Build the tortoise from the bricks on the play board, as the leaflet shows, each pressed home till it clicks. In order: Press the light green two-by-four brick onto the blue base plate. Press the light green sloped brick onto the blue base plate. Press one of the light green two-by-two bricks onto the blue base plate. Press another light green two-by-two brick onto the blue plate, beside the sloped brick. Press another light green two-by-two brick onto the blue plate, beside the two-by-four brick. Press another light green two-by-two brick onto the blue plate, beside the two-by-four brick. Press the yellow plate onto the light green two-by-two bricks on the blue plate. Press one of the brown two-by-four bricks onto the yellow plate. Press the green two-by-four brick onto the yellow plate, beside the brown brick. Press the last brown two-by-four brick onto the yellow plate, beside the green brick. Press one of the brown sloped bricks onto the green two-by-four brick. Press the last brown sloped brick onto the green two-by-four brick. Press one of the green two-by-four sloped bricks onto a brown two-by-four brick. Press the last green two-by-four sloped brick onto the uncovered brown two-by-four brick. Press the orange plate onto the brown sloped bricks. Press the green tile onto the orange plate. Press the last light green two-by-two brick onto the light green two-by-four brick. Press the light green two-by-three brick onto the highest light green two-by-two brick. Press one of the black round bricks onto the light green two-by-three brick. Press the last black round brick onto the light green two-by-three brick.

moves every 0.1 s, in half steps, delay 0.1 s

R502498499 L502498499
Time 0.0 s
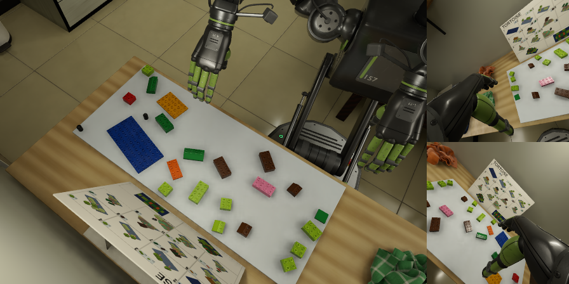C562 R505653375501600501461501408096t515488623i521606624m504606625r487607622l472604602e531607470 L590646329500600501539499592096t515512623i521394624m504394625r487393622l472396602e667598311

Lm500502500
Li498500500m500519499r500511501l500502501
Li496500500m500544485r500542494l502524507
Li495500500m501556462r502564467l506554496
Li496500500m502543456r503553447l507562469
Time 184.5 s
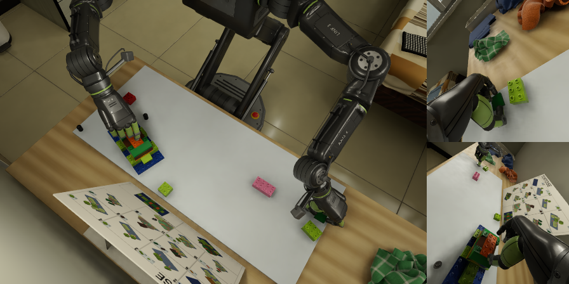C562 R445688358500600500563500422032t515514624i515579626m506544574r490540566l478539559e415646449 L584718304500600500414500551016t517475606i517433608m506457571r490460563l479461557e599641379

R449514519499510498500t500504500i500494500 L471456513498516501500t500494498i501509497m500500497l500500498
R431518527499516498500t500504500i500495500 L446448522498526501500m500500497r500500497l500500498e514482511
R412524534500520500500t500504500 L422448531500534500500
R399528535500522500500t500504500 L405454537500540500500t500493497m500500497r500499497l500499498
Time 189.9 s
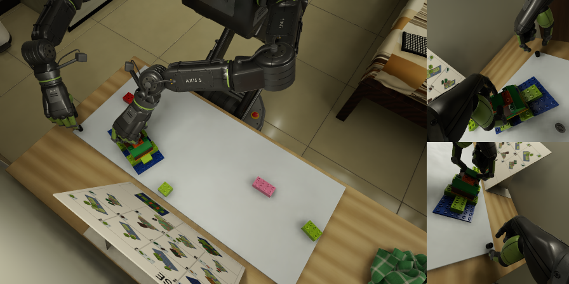C562 R397704374500600500530500405019t515523624i515570626m506544574r490540566l478539559e398654470 L444698357500600500576500565016t517475607i517433608m506456563r490458556l478459551e538631369

L499500503
hold
L501500502
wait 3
Lt500489495i502513495r500499500
L501502502t500484492i503516492
L501506502i503517492
L503510501
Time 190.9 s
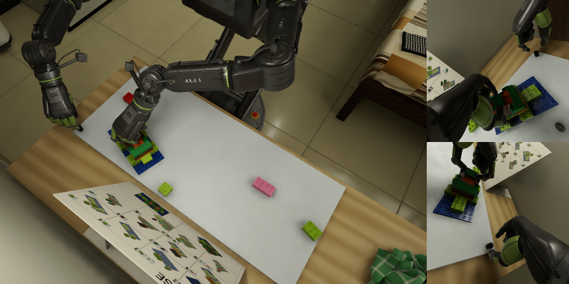C562 R397704374500600500530500405019t515523624i515570626m506544574r490540566l478539559e398654470 L444698357500600500577500564016t517475607i517433608m506456563r490457556l478459551e538631369

L503514503
L503516503
L503520503
L503518503
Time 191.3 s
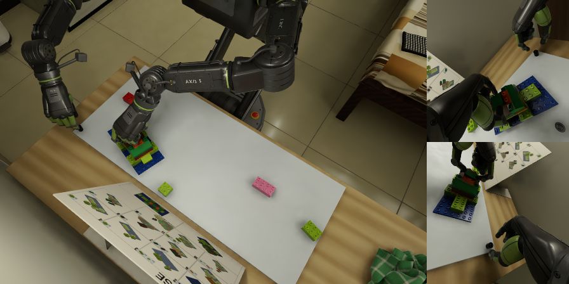C562 R397704374500600500530500405019t515523624i515570626m506544574r490540566l478539559e398654470 L444699358500600499577501564016t516475607i517433609m506456563r490457556l478459551e538632369

L503518503
hold
hold
L503506501t501492497i502509497
L501498502t500500501i500501500
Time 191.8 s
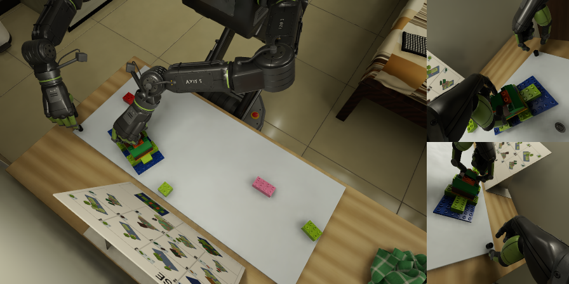C562 R397704374500600500530500405019t515523624i515570626m506544574r490540566l478539559e398654470 L444699358499600499577501564016t516475606i517433608m506456563r490457556l478459551e538632369

L501496502502500499500t500502500i500498500
L501496502t499505501i499495500
L501492502t498508500i499490499m500501503r500501502l500501502
L501484502t500505499i499493499m500500506r500501504l500501504
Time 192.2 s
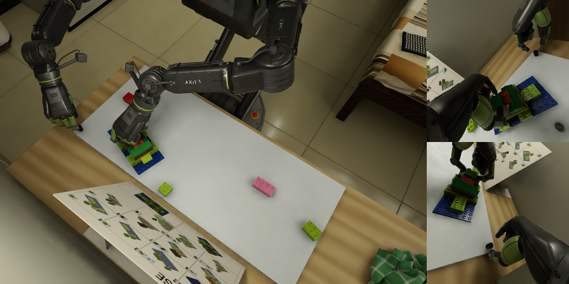C562 R397704374500600500530500405019t515523624i515570626m506544574r490540566l478539559e398654470 L444699358500600500577500564021t516478607i517430609m506456563r490457556l478459551e538632369

L503470503m500500506r500501503l500501503e499480503
L503464503m500500506r500501506l501502503
L503474501t500499500i500501500m500500505l501502503
Lm500500504r500501505l501501503
